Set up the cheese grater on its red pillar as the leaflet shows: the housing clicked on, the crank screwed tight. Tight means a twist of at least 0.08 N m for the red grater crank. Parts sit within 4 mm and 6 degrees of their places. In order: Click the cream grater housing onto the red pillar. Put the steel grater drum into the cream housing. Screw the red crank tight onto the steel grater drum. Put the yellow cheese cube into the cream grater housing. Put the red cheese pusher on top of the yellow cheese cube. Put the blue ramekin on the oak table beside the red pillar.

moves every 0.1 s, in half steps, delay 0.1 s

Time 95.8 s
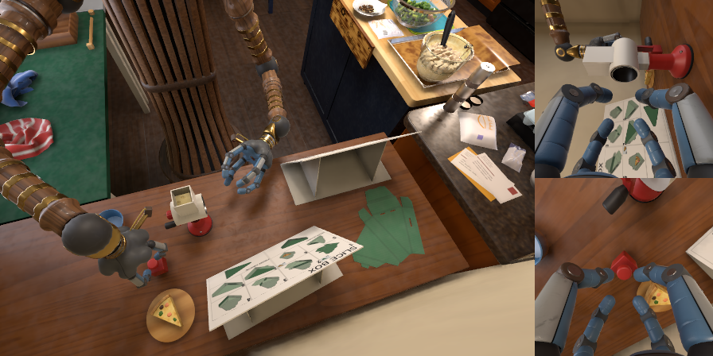C562 R419698281500600500537500407050t500465679i535500679m500535679r466500679e337613344 L481692344446500416440570538057t500538679i538500679m500462679r462500679e507709506

hold
hold
R499516504
R499534504
R499548502
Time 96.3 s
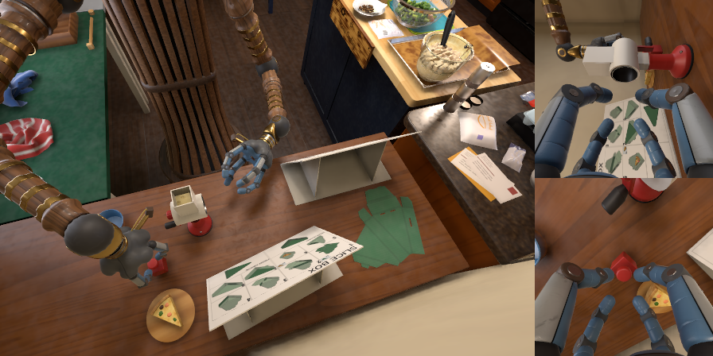C562 R420702281500600500537500407050t500465679i535500679m500535679r466500679e337615344 L481692345446500416440570538057t500538679i538500679m500462679r462500679e507709506

R500550500500502500500e516524501
R499546502
R499534502
R499520504
hold
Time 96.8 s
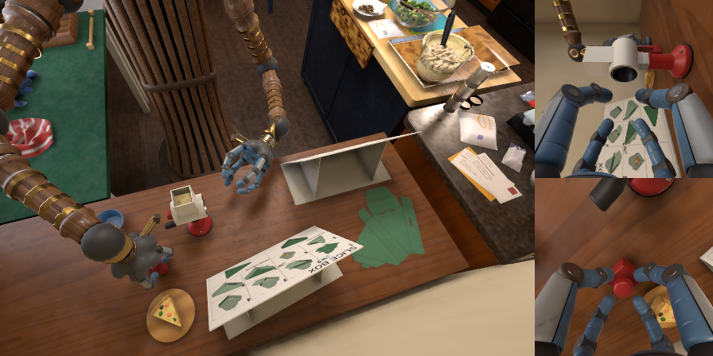C562 R420713281500600500537500407050t500465679i535500679m500535679r466500679e339621345 L481692344446500416440570538057t500538679i538500679m500462679r462500679e507709506

hold
Rt500503500i496500500m500497500r502500500
Rt500509500i491500500m500492500r508500500
Rt500512500i487500500m500488500r512500500
Rt500513500i487500499m500488500r512500500
